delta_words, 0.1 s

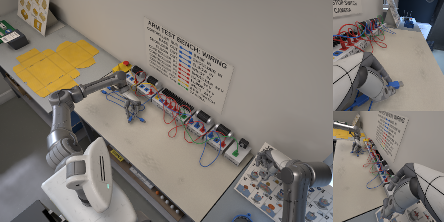R 356 936 435, -34 94 -3, -8 0 100, 10, tips 17 32 122, 18 70 124, 6 47 80, -11 43 71. L -203 1224 896, -17 80 -58, -97 -4 23, 2, tips 16 -37 134, 17 -63 135, 7 -48 70, -11 -45 61. Base. Camera 2058, 0 79 61, 100 0 0

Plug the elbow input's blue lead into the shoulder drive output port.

R right 0 tipaway 0t500500500i500499500m500500500r500500500 L left 2 up 31 near 10 tipnear 5 tipleft 1 close 2t501485495i503516494m500499497r500499499 B500500500
